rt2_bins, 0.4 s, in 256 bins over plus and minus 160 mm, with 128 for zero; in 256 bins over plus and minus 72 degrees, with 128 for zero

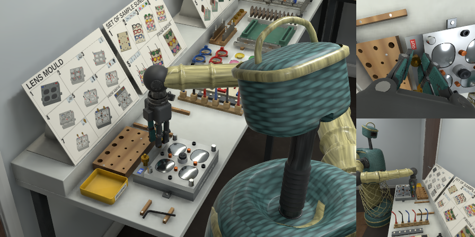R 791 -75 78, 0 0 -100, -98 -18 0, 23. Base. Camera -404 477 1115, 72 -37 -59, -47 -88 -1

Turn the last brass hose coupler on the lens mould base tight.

0 128 128 128 128 128 127 175 128 128 128
